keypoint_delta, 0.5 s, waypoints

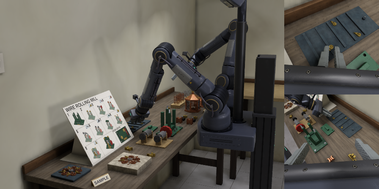R 224 393 2169, -66 61 -45, -50 9 86, 110. L -60 610 1968, -32 70 64, 89 -1 45, 12. Camera 670, 0 22 98, 100 2 0

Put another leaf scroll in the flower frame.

R500500500500500500500500500 L490524522499500500499499500
